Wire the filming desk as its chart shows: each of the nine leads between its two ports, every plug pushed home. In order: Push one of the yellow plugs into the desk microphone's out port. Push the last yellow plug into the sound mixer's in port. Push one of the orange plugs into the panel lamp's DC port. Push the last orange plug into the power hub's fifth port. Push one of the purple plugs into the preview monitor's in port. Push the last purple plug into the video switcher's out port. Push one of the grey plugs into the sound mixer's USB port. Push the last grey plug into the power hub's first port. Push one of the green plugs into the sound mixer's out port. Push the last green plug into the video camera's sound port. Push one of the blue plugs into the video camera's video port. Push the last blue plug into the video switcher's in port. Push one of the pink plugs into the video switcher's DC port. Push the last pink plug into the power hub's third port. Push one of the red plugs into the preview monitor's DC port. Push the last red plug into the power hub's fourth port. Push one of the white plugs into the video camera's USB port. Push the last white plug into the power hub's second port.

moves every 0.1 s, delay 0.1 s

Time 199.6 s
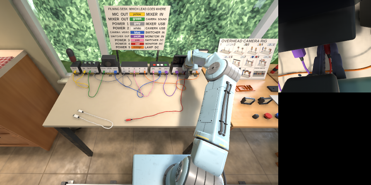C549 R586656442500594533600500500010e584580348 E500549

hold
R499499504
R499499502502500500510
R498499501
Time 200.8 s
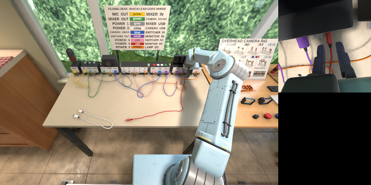C549 R585650437499594534600500501020e587572343 E500549

R487496444488472498500
R484503441486466497500
R484503440487465496500
R483503440490465495500
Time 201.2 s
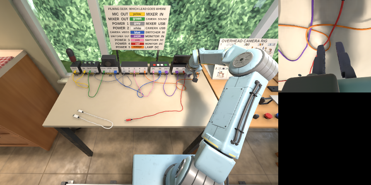C549 R580646413493598519593499537020e592558331 E500549

R483503439492464495500e507479474
R484503438496463498500
R484504439499463502500
R483503438502463506500
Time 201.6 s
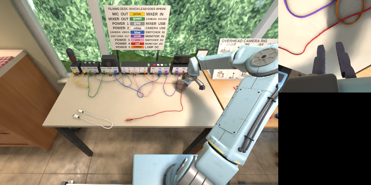C549 R573647387493600505561500579020e595549319 E500549

R483503440503465510500
R483504441502465513500e537506463
R483504442501466514500
R485509447500473511500
